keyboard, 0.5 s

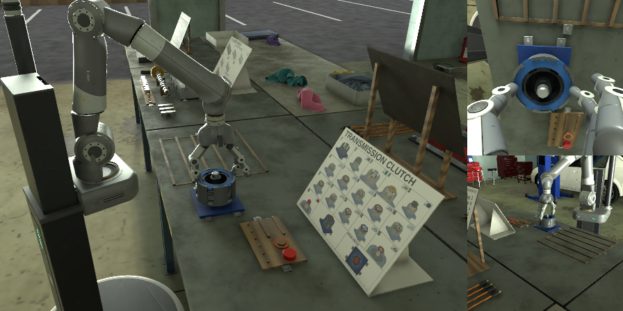R -56 637 1144, 0 100 1, 96 -1 28, 100, tips 0 -65 176, 30 95 176, 0 59 178, -30 95 176. Base. Camera 1601, 0 45 89, 100 0 0

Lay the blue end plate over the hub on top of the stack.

> f1 z18 thumb 0 -21 0 index 0 28 -17 middle 0 31 0 ring 0 25 -15
